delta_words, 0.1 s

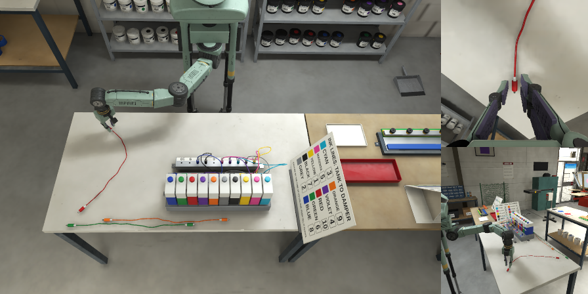R -537 1383 935, -7 100 5, -64 0 -77, 23. Base. Camera 1434, 2 86 51, 100 -3 0

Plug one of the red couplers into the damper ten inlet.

R left 1 down 25 away 1 tipaway 0
